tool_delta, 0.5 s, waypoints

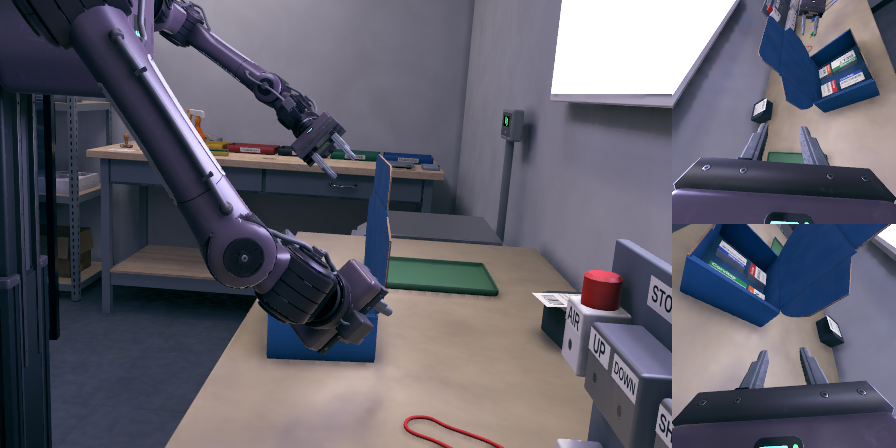R 60 298 836, 45 45 77, 67 -74 4, 44. L 17 149 1374, 52 45 -73, -67 74 -2, 44. Base. Camera 408, 1 20 98, 100 -6 0

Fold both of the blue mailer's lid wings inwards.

R556583498538493544500 L516490607453493452500 B500500500
